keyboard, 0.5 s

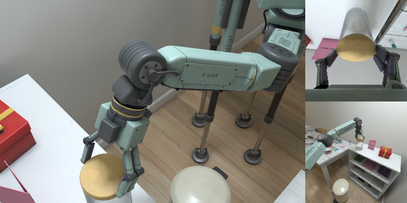R -92 598 321, -31 87 -39, 78 0 -63, 98. Camera 778, 1 76 65, 100 -1 0

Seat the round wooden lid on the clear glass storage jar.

> r2 x10
